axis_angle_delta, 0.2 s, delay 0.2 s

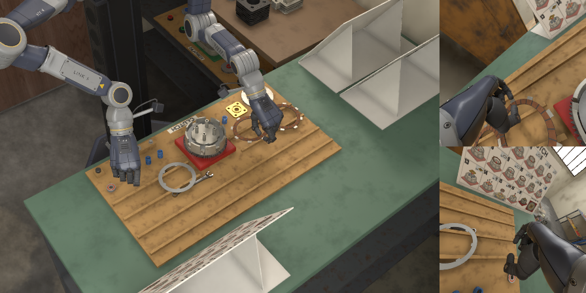R 470 -292 92, 0 0 -100, 91 -42 0, 13, tips 18 27 107, 18 66 108, 7 44 74, -10 40 66, -22 39 60. L 546 108 52, 7 0 -100, -100 0 -7, 5, tips 18 -32 107, 18 -60 107, 7 -44 63, -10 -42 57, -22 -41 52. Base. Camera 1306 -699 1303, -49 42 -76, 61 79 3

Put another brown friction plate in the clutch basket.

right position: 0.0 0.0 0.0; gripper: 1.3; thumb: 0.0 0.0 0.0; middle: 0.0 0.0 0.0; ring: 0.0 0.0 0.0; little: 0.0 0.0 0.0
left position: -0.4 -1.3 7.7; rotation: 0.06 0.97 -0.23 0.1; gripper: 0.0; thumb: 0.0 -0.3 -0.3; index: 0.1 0.6 -0.3; middle: 0.0 -0.1 -0.1; ring: 0.0 -0.1 -0.1; little: 0.0 -0.1 -0.1
base: 0.0 0.0 0.0
